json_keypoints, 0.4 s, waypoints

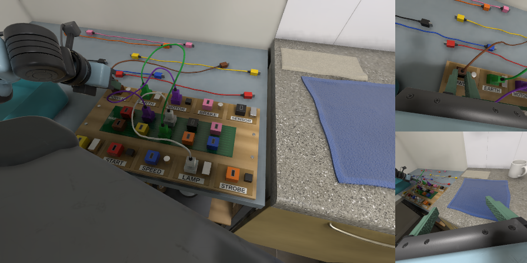R 413 -354 1100, 59 70 -40, 77 -64 1, 110. L 434 431 911, 58 14 -80, 26 -96 2, 17. Base. Head 28 55. Camera 192 33 1255, 51 27 -82, 47 -88 0
{"right": {"points": [342.0, -438.0, 1148.4, 362.6, -312.2, 1099.7, 462.6, -395.3, 1100.7]}, "left": {"points": [364.2, 413.6, 1007.3, 438.4, 413.2, 911.3, 428.7, 448.7, 910.7]}, "base": [0.0, 0.0, 0.000], "head": [0.489, 0.961]}

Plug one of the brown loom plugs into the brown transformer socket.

{"right": {"points": [342.8, -437.5, 1148.7, 363.3, -311.7, 1100.0, 463.3, -394.8, 1101.0]}, "left": {"points": [365.3, 413.1, 1006.8, 440.4, 406.5, 910.4, 427.5, 453.6, 909.4]}}
